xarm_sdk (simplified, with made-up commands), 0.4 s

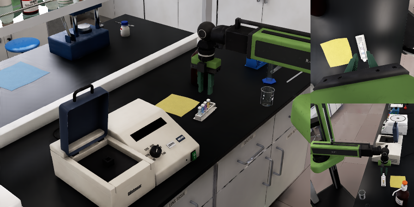R 508 382 913, 0 0 -100, -73 -69 0, 32. Camera -1068 906 1813, 85 -17 -50, -21 -98 -3
arm.set_servo_cartesian([508.4, 381.8, 913.3, 180.0, 0.0, -46.7])
arm.set_gripper_position(244)

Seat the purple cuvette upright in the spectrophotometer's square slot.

arm.set_servo_cartesian([508.0, 382.0, 897.9, 180.0, 0.0, -46.7])
